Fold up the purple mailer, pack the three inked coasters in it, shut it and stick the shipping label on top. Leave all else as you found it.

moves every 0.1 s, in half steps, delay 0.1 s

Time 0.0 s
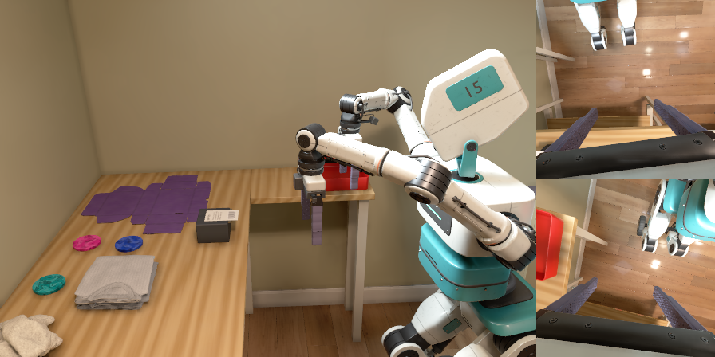C524 R567673625500600500512500401128e618619678 L527667531500600500512500401128e589613490

hold
R500498500 L500496500
R500490500e500490500 L500488500e500488500
R500478500e500476500 L500478500e500476500
R500468500e500466500 L500468500e499466498
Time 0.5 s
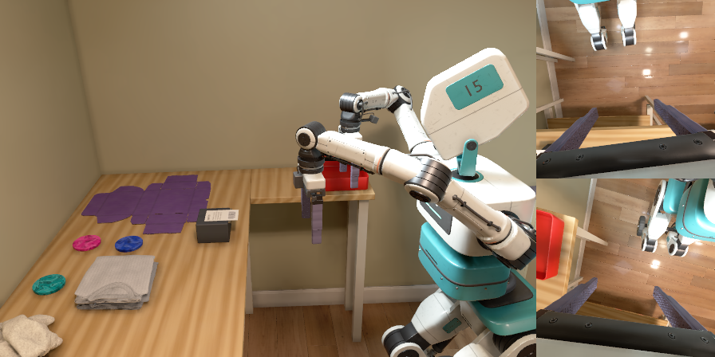C524 R567671625500600500512500401128e618618678 L527665531500600500512500401128e589612490

R500460500e500460500 L500460500e500460500
R500450500e499456498 L500452500e501458502
R500448500e501456498 L500450500e501458504
R500456500e499458498 L500454500e501460502
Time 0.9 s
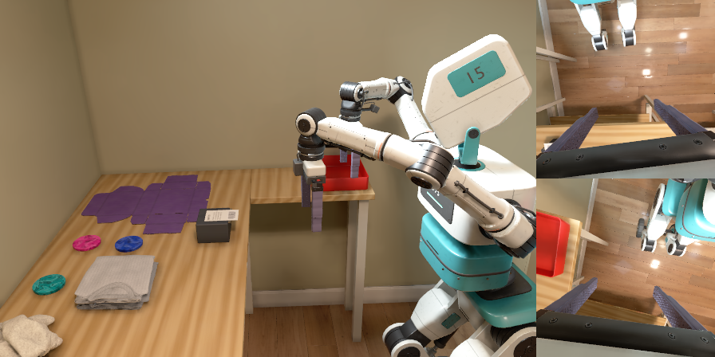C524 R567661625500600500512500401128e618610678 L527655531500600500512500401128e589604490

R500460500e500460500 L500460500e500460500
R500460500e500460500 L500462500e500460500
R500458500e500460500 L500460500e500460500
R500462500e500460500 L500460500e500460500
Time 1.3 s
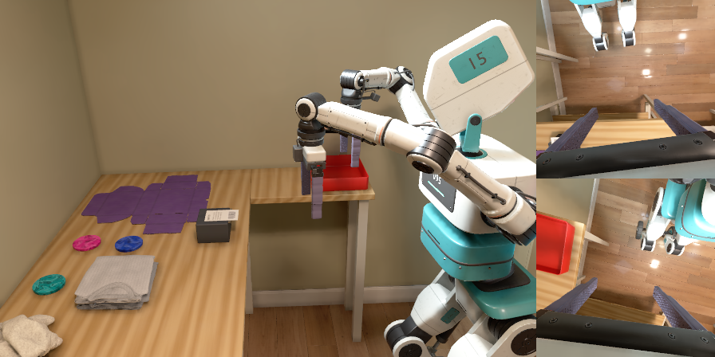C524 R567652625500600500512500401128e619600678 L527646531500600500512500401128e589595491

R500462500e500460500 L500460500e500460500
R500462500e500460500 L500462500e500460500
R500460500e500460500 L500460500e500460500
R500458500e500460500 L500460500e500460500
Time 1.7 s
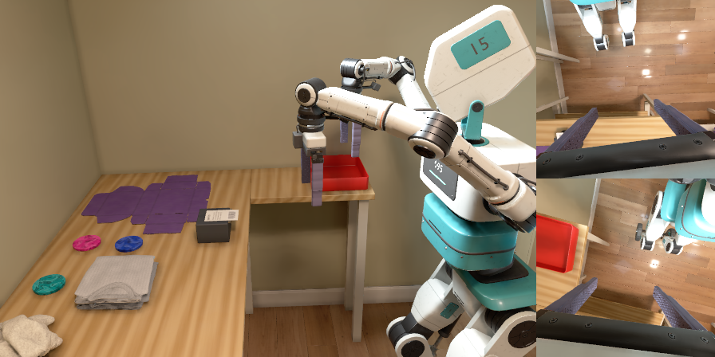C524 R567643625500600500512500401128e619591678 L527637531500600500512500401128e589586491

R500462500e500460500 L500462500e500460500
R500464500e500460500 L500464500e499460498
R500460500e500460500 L500460500e500460500
R500458500e500460500 L500458500e500460500
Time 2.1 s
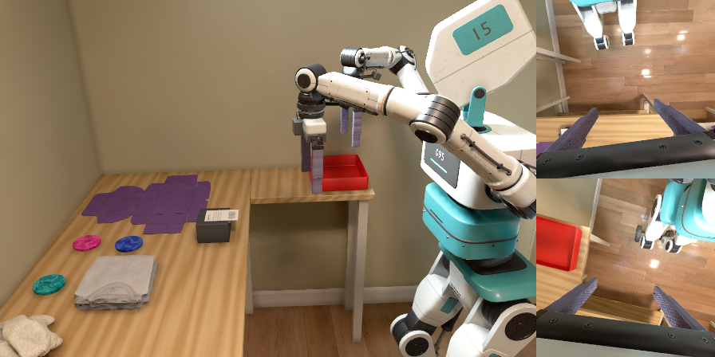C524 R567635625500600500513500401128e619583678 L527629531500600500512500401128e589577491

R500460500e500460500 L500458500e500460500
R500462500e500460500 L500462500e500460500
R500464500e501462502 L500464500e499460498
R500468500e499464502 L500468500e499460496
